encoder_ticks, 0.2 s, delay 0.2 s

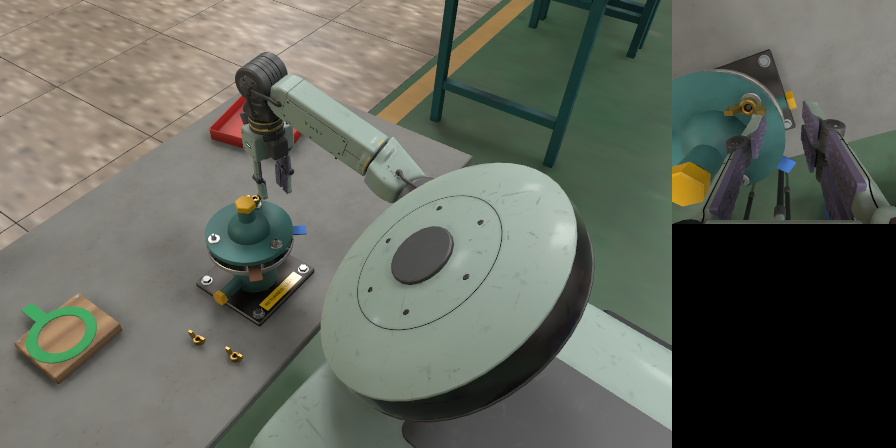R joints 73 110 -75 78 -73 108 22, 695 -286 194, -1 0 -100, -21 -98 0, 36. Torso joints 591. Base. Camera -16 302 1004, 48 -52 -71, -74 -67 0
2879,3294,1196,2934,1215,3282,2302,36,591,0,0,2048

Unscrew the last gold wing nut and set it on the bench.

2814,3304,1175,2861,1203,3284,2288,36,591,0,0,2048
